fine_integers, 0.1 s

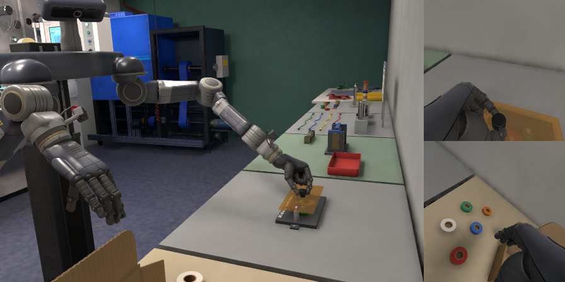R 398 -377 221, 0 0 -100, 100 0 0, 96, tips 15 -12 123, 21 106 124, 4 106 125, -13 107 122, -28 104 102. L 685 230 66, 34 -49 -80, -83 -56 -1, 10, tips 17 -28 123, 17 -62 125, 6 -45 63, -10 -43 56, -22 -41 51. Base. Camera 871 -863 493, -40 89 -23, 91 40 -5
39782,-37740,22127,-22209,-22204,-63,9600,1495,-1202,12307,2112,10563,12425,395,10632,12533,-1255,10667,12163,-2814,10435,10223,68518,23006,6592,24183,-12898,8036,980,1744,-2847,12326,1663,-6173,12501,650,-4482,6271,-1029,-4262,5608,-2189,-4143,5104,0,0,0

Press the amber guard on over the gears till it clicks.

40152,-37648,22082,-22193,-22188,1,9600,1492,-1201,12307,2112,10562,12425,393,10631,12533,-1256,10666,12164,-2815,10434,10224,68646,23012,5935,24343,-12796,7747,0,1844,-5747,11226,2163,-2873,11001,638,-4438,6324,-1024,-4235,5609,-2151,-4144,5115,13,13,-2
